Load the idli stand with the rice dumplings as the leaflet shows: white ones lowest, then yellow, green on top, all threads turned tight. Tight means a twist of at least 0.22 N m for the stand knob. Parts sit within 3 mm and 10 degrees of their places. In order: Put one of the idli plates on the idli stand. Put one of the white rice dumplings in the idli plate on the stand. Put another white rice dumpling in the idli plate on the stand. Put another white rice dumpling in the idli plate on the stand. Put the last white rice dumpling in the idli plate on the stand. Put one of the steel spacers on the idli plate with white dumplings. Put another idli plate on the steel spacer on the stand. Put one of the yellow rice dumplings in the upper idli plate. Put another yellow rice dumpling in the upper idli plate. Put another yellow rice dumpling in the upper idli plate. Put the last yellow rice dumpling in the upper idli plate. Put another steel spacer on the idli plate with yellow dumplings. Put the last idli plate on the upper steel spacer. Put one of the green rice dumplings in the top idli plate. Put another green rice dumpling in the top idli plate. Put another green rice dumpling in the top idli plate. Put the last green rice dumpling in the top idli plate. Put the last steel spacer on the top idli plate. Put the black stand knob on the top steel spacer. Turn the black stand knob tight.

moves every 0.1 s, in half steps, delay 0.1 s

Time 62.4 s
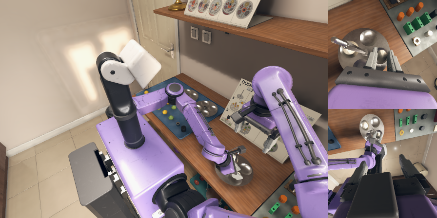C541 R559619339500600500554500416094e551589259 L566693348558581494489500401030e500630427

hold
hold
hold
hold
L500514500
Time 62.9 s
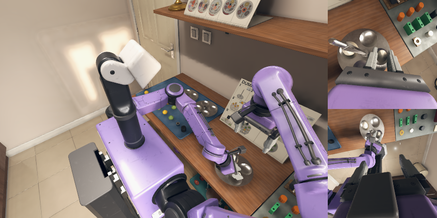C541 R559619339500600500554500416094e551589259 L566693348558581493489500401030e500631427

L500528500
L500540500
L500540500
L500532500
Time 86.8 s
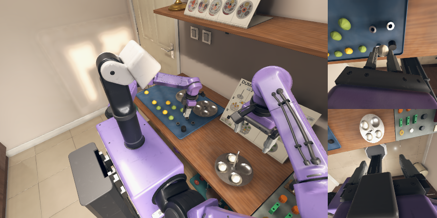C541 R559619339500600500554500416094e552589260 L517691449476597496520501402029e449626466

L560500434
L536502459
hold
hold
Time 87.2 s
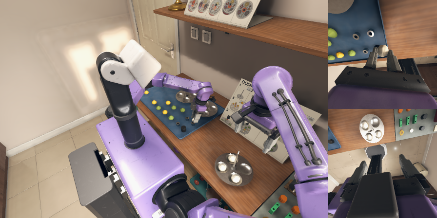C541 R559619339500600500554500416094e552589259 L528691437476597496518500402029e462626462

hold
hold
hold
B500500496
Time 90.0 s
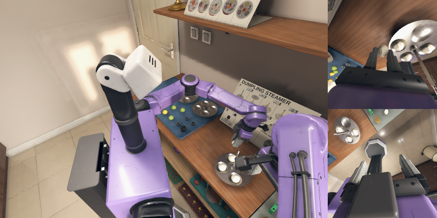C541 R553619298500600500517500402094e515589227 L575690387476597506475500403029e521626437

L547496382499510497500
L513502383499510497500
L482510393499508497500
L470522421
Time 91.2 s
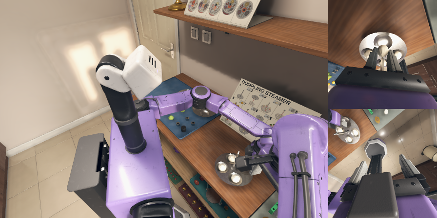C541 R553619298500600500517500402094e515589227 L577694360477597508468500405029e531630414

L501530503
L501540503
L500540500
L498534499
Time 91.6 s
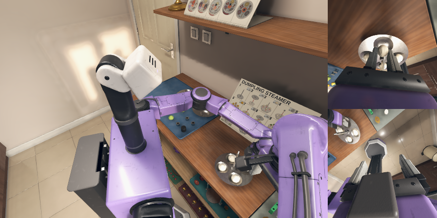C541 R553619298500600500517500402094e515589227 L578699360477597508468500405029e531631414

L500524500500500500514
L499514502
hold
hold
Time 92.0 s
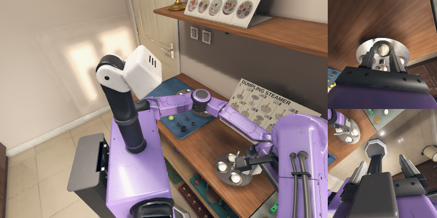C541 R553619298500600500517500402094e515589227 L577703360477597508468500405043e531634413

L500498500
L500480500
L500456500
L501422503500502500500
L503394507498506496500
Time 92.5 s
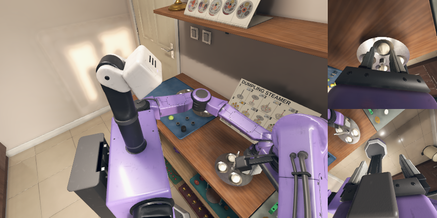C541 R553619298500600500517500402094e515589227 L577700360477597508468500405043e531633414

L507372515495516489500
L513362524491524484497e483430539
L514360532491530482500
L519364540491532482500
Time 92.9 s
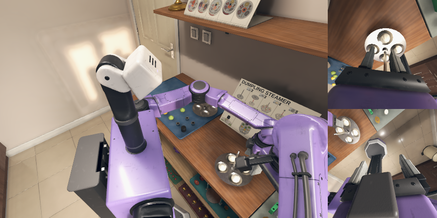C541 R553619298500600500517500402094e515589227 L579682362482598507462499408043e529622418

L521378551489534480500
L525398559489534480500
L524432558490530483500
L520462548492524487500
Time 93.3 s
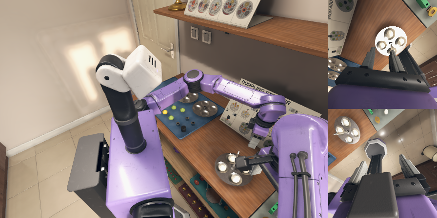C541 R553619298500600500517500402094e515589227 L582661370495600503445499416040e524612426

L513484531
L507494515498508496500
hold
hold
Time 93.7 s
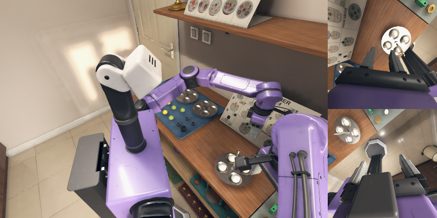C541 R553619298500600500517500402094e515589227 L584656376500600499437500422040e521611431

hold
hold
B500500504
B500500518
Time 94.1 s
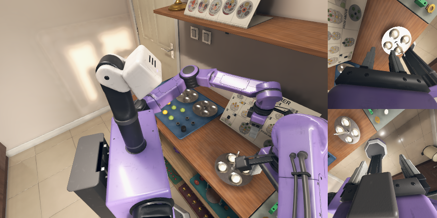C541 R553619298500600500517500402094e515589227 L585656376501600499436500423040e521611431

L499500502 B500500536
R501500506 L498500506 B500500552
B500500561
L498500506500498500500 B500500563
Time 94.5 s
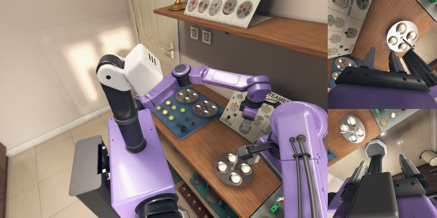C541 R556619309500600500528500404094e525589233 L579656390501600500445500416040e512610437

B500500556
B500500542
B500500524
hold
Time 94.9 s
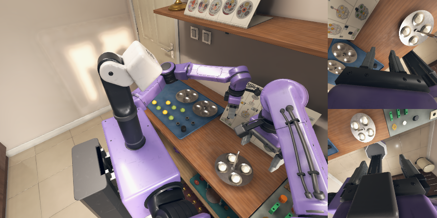C541 R559619326500600500542500409094e540589246 L569656409501600500459500409040e495610445

R502500494 L503500495500502500500
R501500496
L501500498
hold
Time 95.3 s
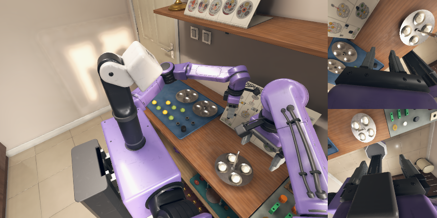C541 R559619325500600500543500410094e541589247 L569656409501600500459500409040e493610445

hold
L483500510498506496500
L465500522495512494500
L440504541491522489500
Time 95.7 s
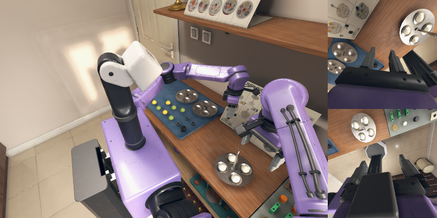C541 R559619325500600500542500409094e541589247 L568656410502600499457500410040e493611446

L417506557487530484500
L404512565484536481500
L399516566483540479500
L400522564481542478500
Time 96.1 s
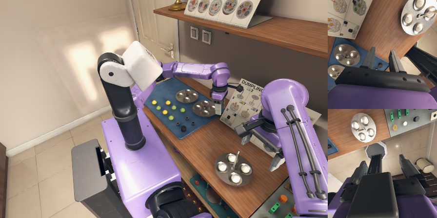C541 R559619325500600500543500409094e541589247 L555658418510599491443499418040e478614458

L403528559481542478500
L407534557479542481500
L409540554478542482500
L413546552476542486500
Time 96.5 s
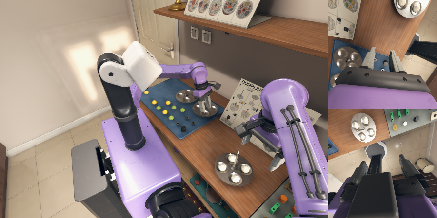C541 R559619325500600500542500409094e541589247 L540662428519596478425499434040e454622468

L418552548474540489500
L422556543472540491500
L426562541472540491500
L427570539472542491500
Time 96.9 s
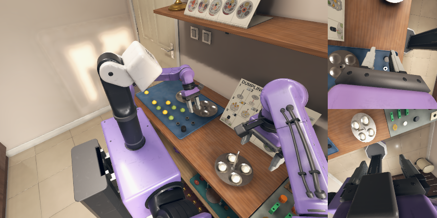C541 R559619325500600500543500409094e541589247 L526670436518590460412497453040e435628469

L427578539472542491500
L426584541472542491500
L424586543474542489500
L424588543475540490500
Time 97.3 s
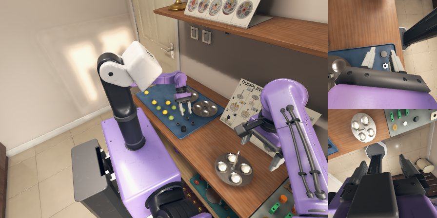C541 R559619325500600500542500409094e541589247 L515683442511581443403496475040e426631468

L429586539477536491500
L446578529483528493500
L465562519489518495500
L483540510494510498500
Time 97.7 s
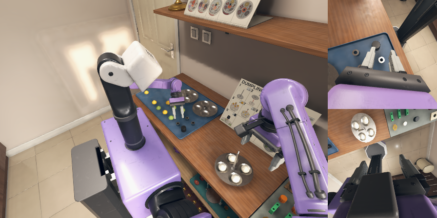C541 R559619325500600500543500409094e541589247 L504697448504573432400500494040e424633467

hold
hold
hold
hold
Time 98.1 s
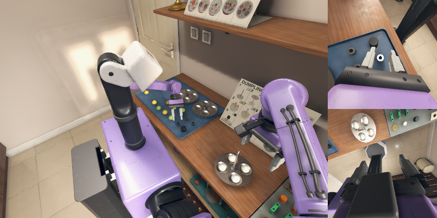C541 R559619325500600500543500409094e541589247 L503700449502572430400500497040e425634467

L501514498
L501530498503500499500
L501544498
L501548498
L500546500
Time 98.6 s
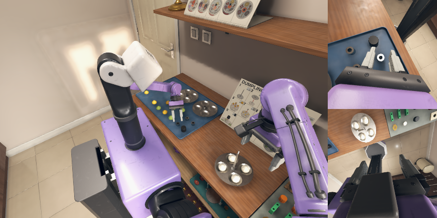C541 R559619325500600500543500409094e541589247 L503704449502572431400500498040e426634468

L500542500
L498528499
L500514500
L500504500
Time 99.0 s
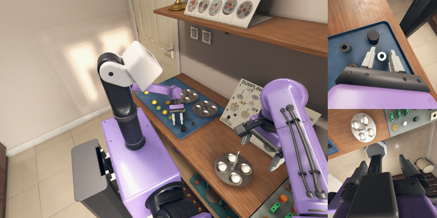C541 R559619325500600500543500409094e541589247 L503711449502572431400500497040e428635468

L500500500500500500460
L500500500
hold
hold
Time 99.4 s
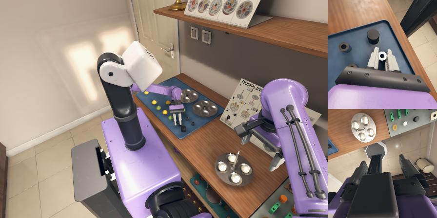C541 R559619325500600500542500409094e541589247 L503711449502572431400500497022e429635468

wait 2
L500480500
L501456498
L506422492
L512398482500498500500
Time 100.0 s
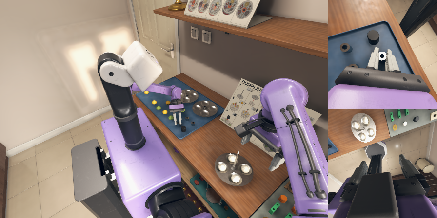C541 R559619326500600500542500409094e541589247 L503709449502572431400500497022e428635468

L528388459500490500500
L543392437500480500500
L558402419498474499500
L565410409497470501500
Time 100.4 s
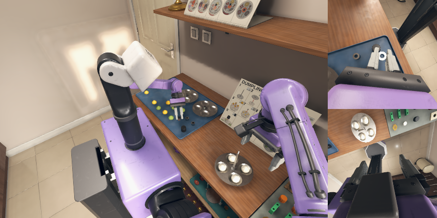C541 R559619325500600500542500409094e541589247 L507693444505573432400500493022e424632467

L570414402497470501500
L571416401498470499500
Re500500500 L572418399498470499500e533496508
L573420397498470499500
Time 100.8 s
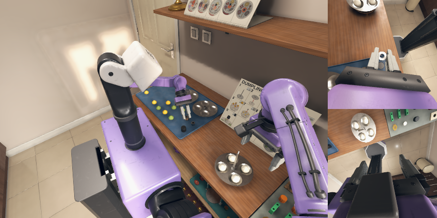C541 R559619325500600500542500409094e541589247 L517678429516573433403500477022e425631468

L574428396498470499500
L578432394498470499500
L579440392498470499500
L582446389499468497500
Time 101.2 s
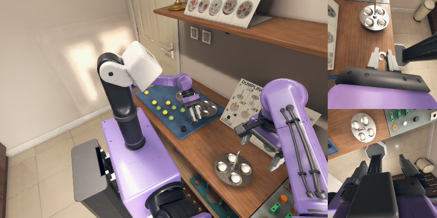C541 R559619325500600500543500409094e541589247 L529666413526573437408499461022e434630469

L581458386499468497500
L583466383499468497500
L583476383498468499500
L586486382498468499500e631476469
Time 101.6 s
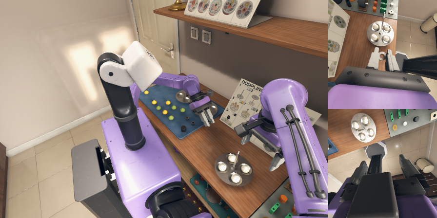C541 R559619325500600500543500409094e541589247 L542659395537573443416500446022e450626469

L586492382499468497500e636478455
L586498382499468497500e633476444
L582502384499470497500
L577508392499472497500
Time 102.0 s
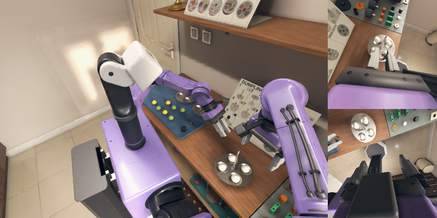C541 R559619325500600500543500409094e541589247 L556657376546573450427500432022e472622463

L557522418499478497500
L539532447499486497500
L520530475
L508518491
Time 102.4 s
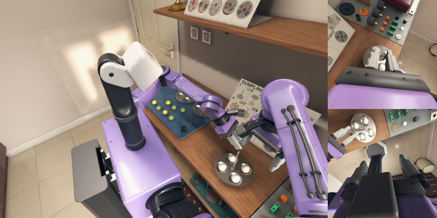C541 R559619325500600500542500409094e541589247 L567660361553573456436500423022e488619453

hold
hold
hold
L500506500
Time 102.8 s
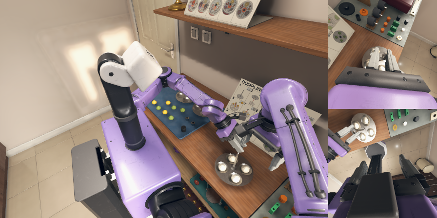C541 R559619326500600500543500409094e541589247 L568662360554572457437500422022e489620452

L499512502
L499518502
L499524502
L500528500
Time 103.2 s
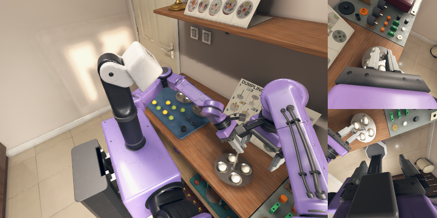C541 R559619325500600500542500409094e541589247 L568663360554572457437500422022e489621452

L500530500
L500532500
L500534500
L500536500
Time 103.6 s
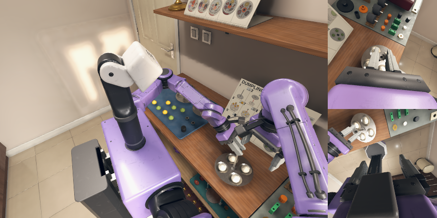C541 R559619325500600500542500409094e541589247 L568668360554572457437500422022e489623452

L500540500
L500554500
L500570500
L499582502
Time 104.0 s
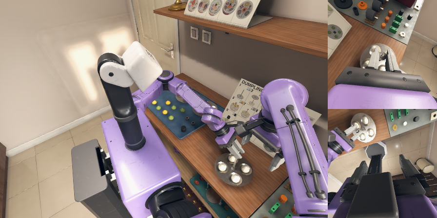C541 R559619325500600500543500409094e541589247 L568675360554572457437500422022e490626452

L499584502
L499582502
L498574499
L498558499
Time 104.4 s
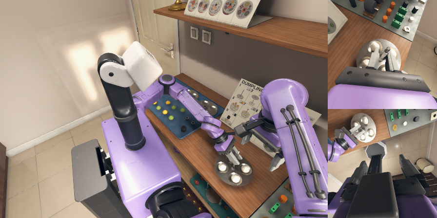C541 R559619325500600500543500409094e541589247 L568688360554572457437500422022e491632452

L498542499
L500524500
hold
hold
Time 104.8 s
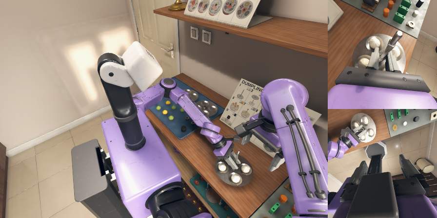C541 R559619325500600500543500409094e541589247 L568696360554572457437500422022e491637451

hold
L500502500500500500512
hold
hold
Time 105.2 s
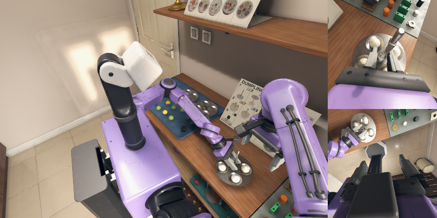C541 R559619325500600500543500409094e541589247 L568697360554572457437500422034e491637451

hold
L497488501
L496470502
L481456516500498500500
L453454540498496499500
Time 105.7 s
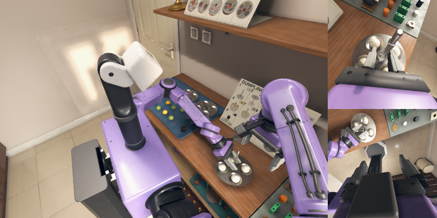C541 R559619325500600500542500409094e541589247 L568695360554572457437500422034e491636451

L432464570498494499500e416482561
L427474598498494499500e387492573
L443484618498494499503e376494567
L464492633498494499500e377490556
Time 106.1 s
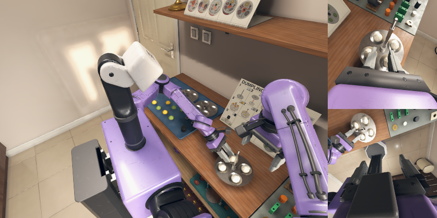C541 R559619325500600500542500409094e541589247 L559689369556571458439500420034e480633459

L484498640498494499505
L494502642498492499500
L502500645498492499507
L502502645498492499500
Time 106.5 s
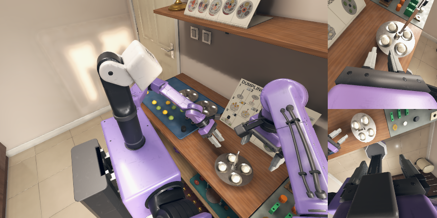C541 R559619325500600500543500409094e541589247 L555688391558571459442500418034e461631467

L504500646498492499500
L502502645498494499500
L502504645499494497503
L502506645499494497500
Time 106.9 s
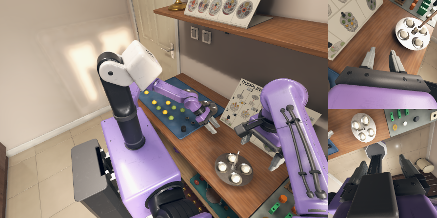C541 R559619325500600500543500409094e541589247 L555688415560570461446499416041e448631470

L502508645499492497500
L502510645499492497500
L502510645499492497500
L503512643
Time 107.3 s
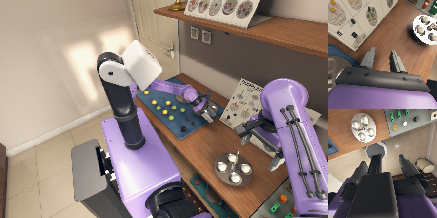C541 R559619325500600500543500409094e541589247 L555689438562569463449500414044e440631470

L502512645501494498500
L503512643501492498500
L502516642499492497500
L503516636499492497500
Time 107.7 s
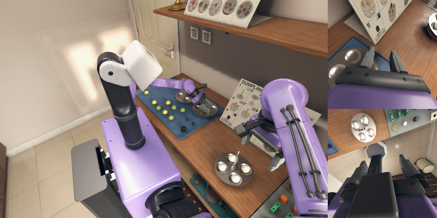C541 R559619325500600500543500409094e541589247 L556691461564568465452500412044e440633470

L503522616
L503530584
L502530550500496500500
L500520524
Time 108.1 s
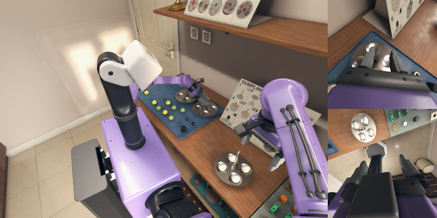C541 R559619326500600500543500409094e541589247 L556695481566567466455500411044e445635470

hold
hold
hold
hold
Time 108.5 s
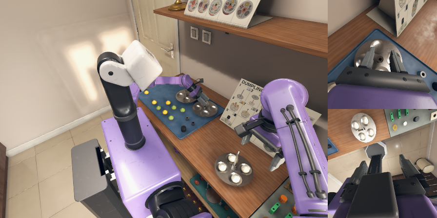C541 R559619325500600500543500409094e541589247 L556697484567567467456500410044e446636469

L500514500
L500530500
L500544500501502498500
L499548502
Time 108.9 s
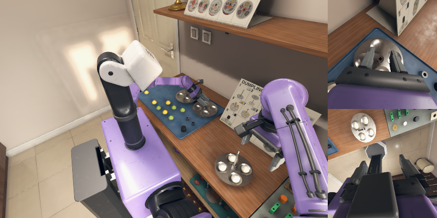C541 R559619325500600500542500409094e541589247 L556700484567567467456500410044e447636469

L500546500
L498542499
L498528499
hold
